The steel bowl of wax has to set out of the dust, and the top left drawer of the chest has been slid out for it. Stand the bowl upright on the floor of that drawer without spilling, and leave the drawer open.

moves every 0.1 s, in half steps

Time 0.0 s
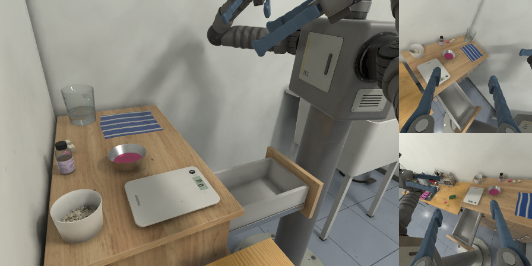C528 R538511456464556425418519553124e526533553 L539520393433560543539479590124e587546312

L500500500500500500489
L492508503496502498500
L480518511492504499478
L462536522484508497500
L444552532475510498480
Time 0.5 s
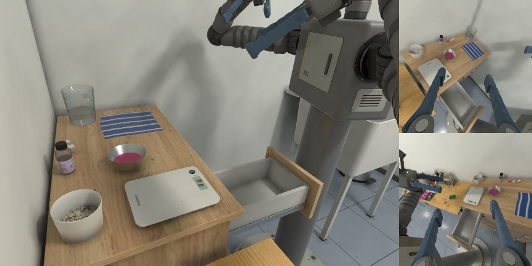C528 R538511456464556425418519554124e526533553 L535524395435563542541483590097e586545312

L428566540467514496500
L417578544462516496488
L409584547459518495500
L407588547459518495489
L407590547457518494500e424486554
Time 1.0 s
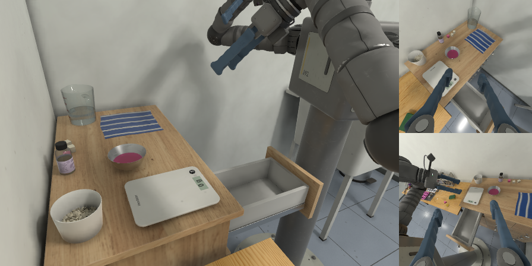C528 R538511456464556425418519554124e526533553 L517540404442576530552506586068e574541319

L407592547456518496489
L406592544456518496500
L407594542458518497489e434476560
L408594540459518495500e439466558
L410596537459518495488e442456562
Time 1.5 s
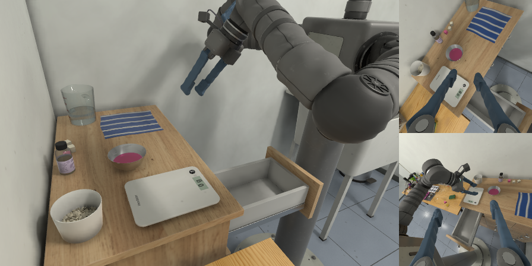C528 R538511456464556425418519554124e526533553 L498560413448585512563528573040e559536331

L408598534458518497500e442450566
L410600530458520497500e444454573
L413602525458520497500e445458581
L414604521459520495500e446462588
L420602513459518495500e452472588
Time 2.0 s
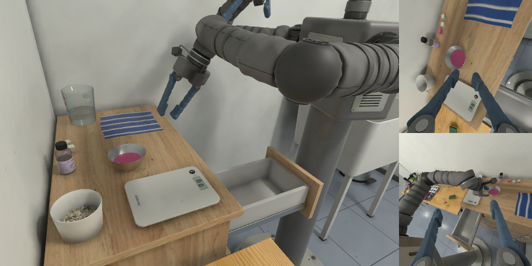C528 R538511456464556425418519554124e526533553 L480581419453588492573544552034e547527347

L430598506462516496500e459486583
L444584499469514497500e467490569
L460568497477510498500e477496551
L474544495485508500500
hold
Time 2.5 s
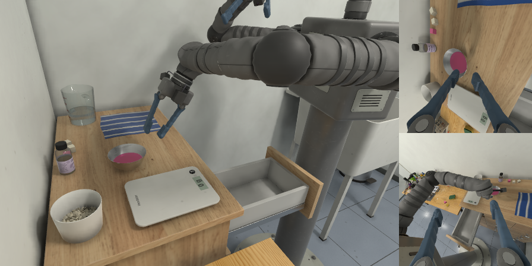C528 R538511456464556425418519553124e526533553 L470596419453586479578551536034e540525361

hold
L498502499500500500500
hold
L500500500
L498504499
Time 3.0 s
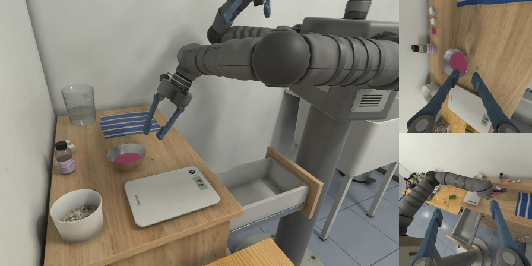C528 R538511456464555425418519553124e526533553 L470597419453586479578552536034e540525361

L491522496
L480542491
L472562490
L469568486
L471564487e495532511
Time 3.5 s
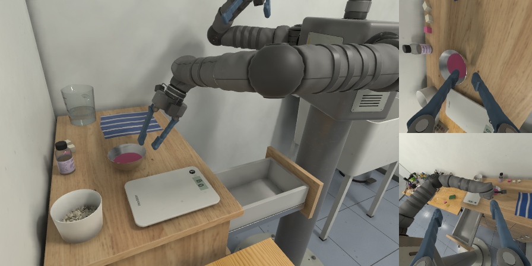C528 R538511456464556425418519553124e526533553 L465607417454586478578551536034e540531362

L474552489e496516514
L482538492
L489526495
hold
hold
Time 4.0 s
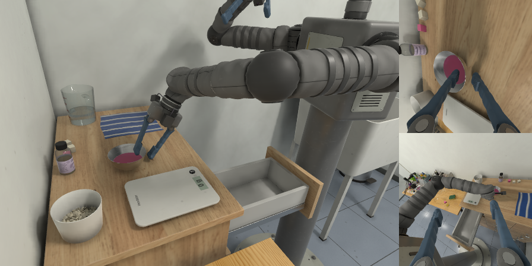C528 R538511456464556425418519553124e526533553 L462613415453586479578551536034e539534364

L498500499
L498500499500500500467
hold
hold
hold
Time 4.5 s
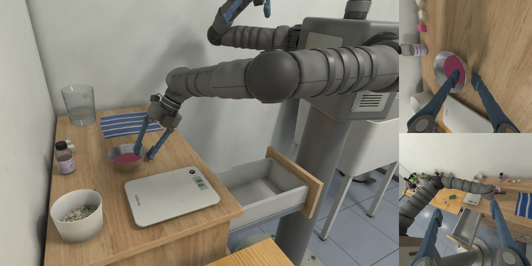C528 R538511456464555425418519553124e526533553 L462613415453586479578551536023e539534364

hold
hold
hold
hold
L500498500
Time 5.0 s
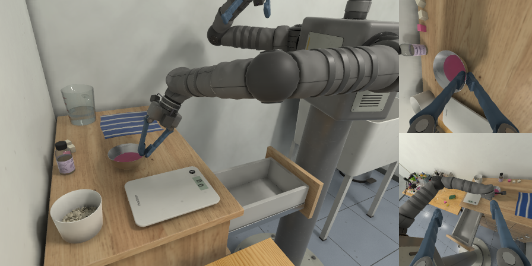C528 R538511456464556425418519553124e526533553 L462614415453586479578551536002e539534364

L500490500
L502482501
L502468501
L504458500
L510450498
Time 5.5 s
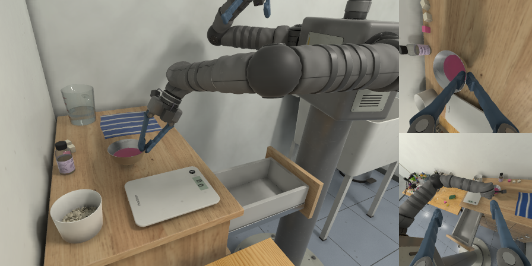C528 R538511456464555425418519553124e526533553 L462608415453586479578551536002e539531364

L514448498
L519456497
L521468498
L516482498
hold
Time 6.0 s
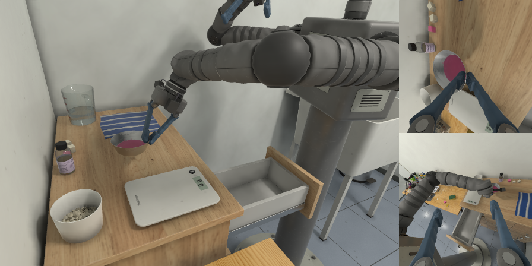C528 R538511456464555425418519553124e526533553 L466601415453586479578551536002e540525361

hold
hold
hold
hold
hold
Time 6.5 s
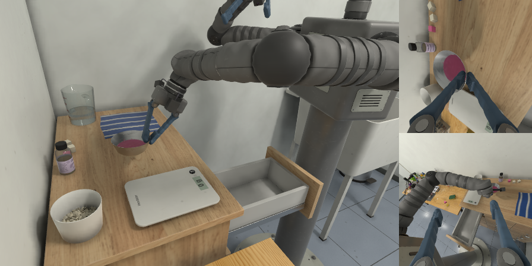C528 R538511456464556425418519553124e526533553 L466601415453586479578551536002e540525361

hold
hold
hold
L515500500500498500500
L533500499500494500500
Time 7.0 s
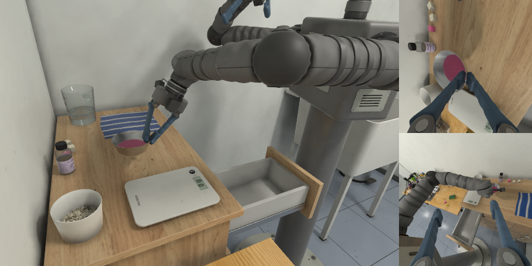C528 R538511456464555425418519553124e526533553 L467601415454586479578551536002e540525361

L559498500499492502500
L581500499499488502500
L605500500500484500500
L623500500499482497500
L633498500499480497500e508468492
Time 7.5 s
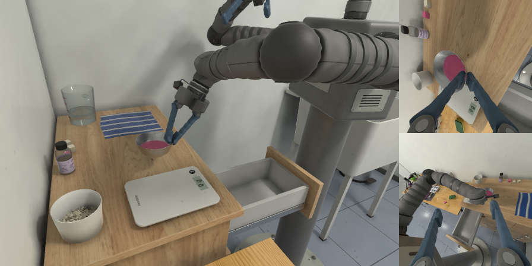C528 R538511456464555425418519553124e526533553 L486601415455586474574552544002e542522357

L641500499498478499500e506460501
L641500497498478499500e502464505
L643500498498478499500e500474511
L642500499499478497500e495484515
L642502499499478497500e492490523
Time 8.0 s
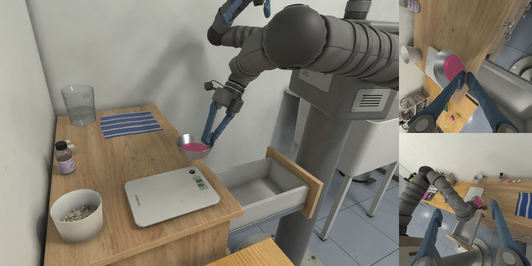C528 R538511456464555425418519553124e526533553 L515601415459585468566552554002e543516357

L641508499499478497500e488484536
L641518499498478499500e483494547
L634536498498478499500e478518556
L624556500500480500500e474536565
L605582500501484498500e472554568
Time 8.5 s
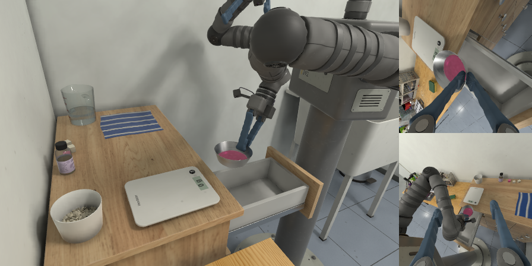C528 R538511456464556425418519553124e526533553 L543607415464585462557552563002e539517367

L583604500501488498500
L556618501e480580559
L533622499e485578553
L515616500500498500500e493574541
L506606501
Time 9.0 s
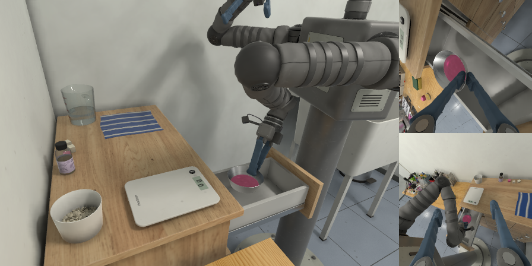C528 R538511456464556425418519553124e526533553 L553632415467585460555552566002e535532379

L502594501
L502580501
L502566501
L500552500
L500538500
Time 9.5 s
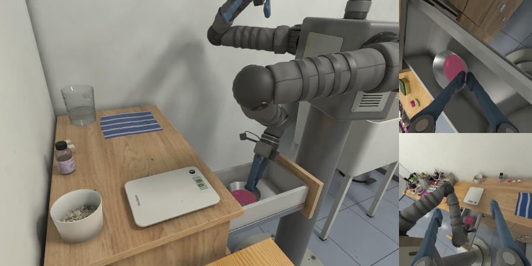C528 R538511456464555425418519553124e526533553 L553647415467586460555552566002e536545382

L500526500
L500516500
hold
hold
hold
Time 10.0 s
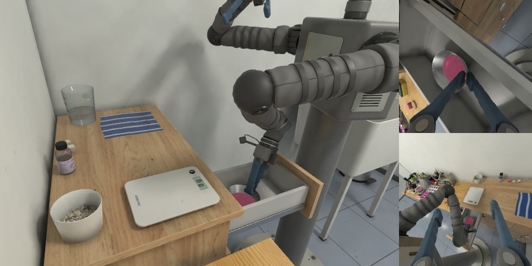C528 R538511456464555425418519553124e526533553 L553650415467586460555552566002e536547382

hold
hold
hold
L500500500500500500524
hold
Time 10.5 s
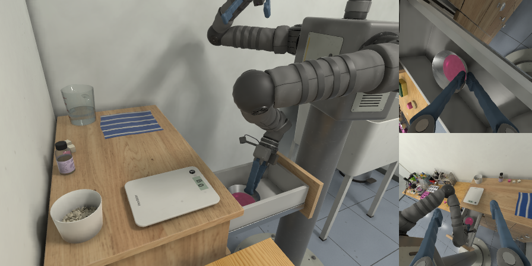C528 R538511456464555425418519553124e526533553 L553650415467586461555552566002e536547382

hold
hold
hold
hold
L501496503
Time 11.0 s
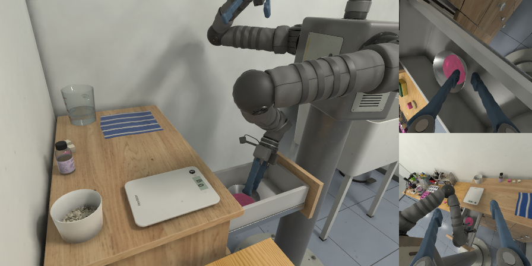C528 R538511456464555425418519553124e526533553 L553650415467586460555552566030e536547382

L504482506
L509462510
L511434514
L510410513
L506392507
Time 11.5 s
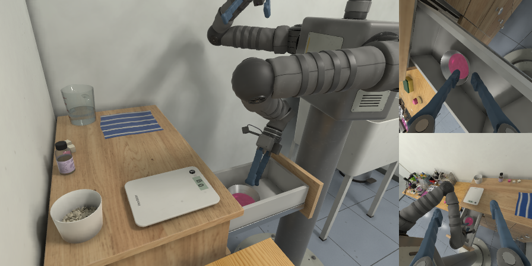C528 R538511456464555425418519553124e526533553 L554638417467586461555551566030e535541384

L499384497
L493384490
L490390487498500499500
L490408487
L491430490
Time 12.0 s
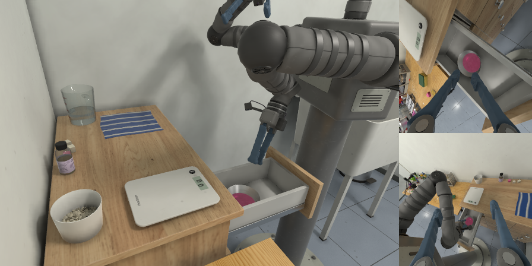C528 R538511456464555425418519553124e526533553 L553616415467586461555551566030e536523378

L494460493
L497482497
hold
L500498500
hold
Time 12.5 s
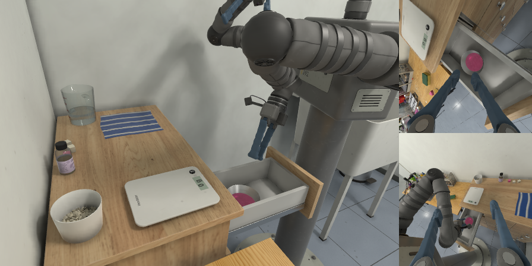C528 R538511456464556425418519553124e526533553 L553612415467586460555552566030e537518376

hold
hold
hold
hold
hold
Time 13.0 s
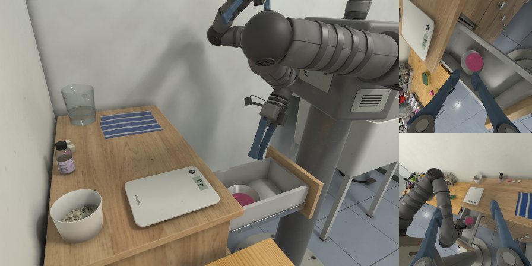C528 R538511456464555425418519553124e526533553 L553612415467586460555552566030e537518376

hold
hold
hold
hold
hold
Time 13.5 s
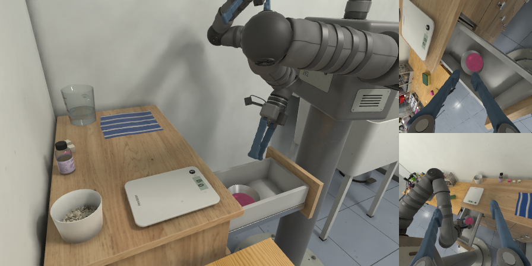C528 R538511456464555425418519553124e526533553 L553612415467586460555552566030e537518376

hold
hold
hold
hold
hold
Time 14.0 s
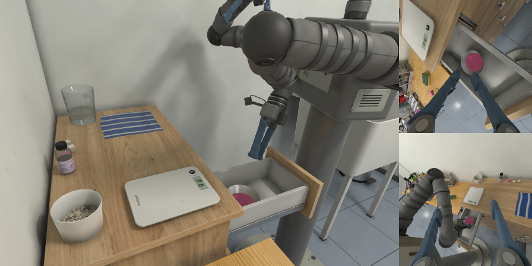C528 R538511456464555425418519553124e526533553 L553612415467586460555552566030e537518376

done
